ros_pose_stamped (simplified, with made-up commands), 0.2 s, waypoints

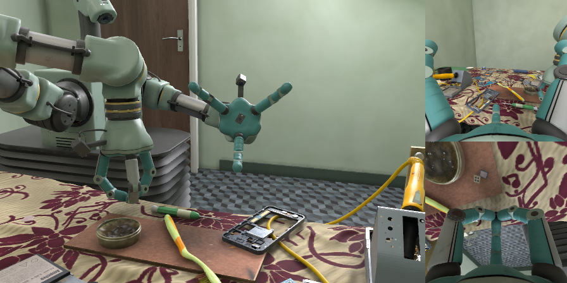R 345 -398 18, 4 -5 -100, -64 76 -7, 5, tips 0 -11 133, 10 5 133, -9 5 133. L 515 -283 166, 18 -93 32, -88 -1 47, 142, tips 0 101 134, 88 -50 134, -87 -50 134. Camera 665 -951 292, -28 93 -26, 96 29 0
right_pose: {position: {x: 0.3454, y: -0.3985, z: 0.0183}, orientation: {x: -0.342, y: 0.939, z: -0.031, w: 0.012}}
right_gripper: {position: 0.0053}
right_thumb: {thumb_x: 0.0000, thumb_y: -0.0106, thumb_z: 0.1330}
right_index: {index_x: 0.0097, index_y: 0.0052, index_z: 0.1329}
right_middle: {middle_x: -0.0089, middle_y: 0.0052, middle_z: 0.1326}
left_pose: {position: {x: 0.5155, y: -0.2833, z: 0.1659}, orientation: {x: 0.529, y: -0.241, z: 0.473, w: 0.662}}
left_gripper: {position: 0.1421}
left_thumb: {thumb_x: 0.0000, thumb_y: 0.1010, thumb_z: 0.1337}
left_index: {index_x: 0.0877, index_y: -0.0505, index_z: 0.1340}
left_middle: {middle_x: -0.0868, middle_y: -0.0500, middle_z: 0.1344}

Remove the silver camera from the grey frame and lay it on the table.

right_pose: {position: {x: 0.3426, y: -0.3967, z: 0.0089}, orientation: {x: -0.342, y: 0.939, z: -0.029, w: 0.010}}
right_gripper: {position: 0.0000}
right_thumb: {thumb_x: 0.0000, thumb_y: -0.0007, thumb_z: 0.1259}
right_index: {index_x: -0.0043, index_y: -0.0028, index_z: 0.1214}
right_middle: {middle_x: 0.0026, middle_y: -0.0013, middle_z: 0.1231}
left_pose: {position: {x: 0.5156, y: -0.2834, z: 0.1659}, orientation: {x: 0.529, y: -0.241, z: 0.473, w: 0.662}}
left_thumb: {thumb_x: 0.0000, thumb_y: 0.1007, thumb_z: 0.1341}
left_index: {index_x: 0.0879, index_y: -0.0504, index_z: 0.1342}
left_middle: {middle_x: -0.0873, middle_y: -0.0503, middle_z: 0.1339}
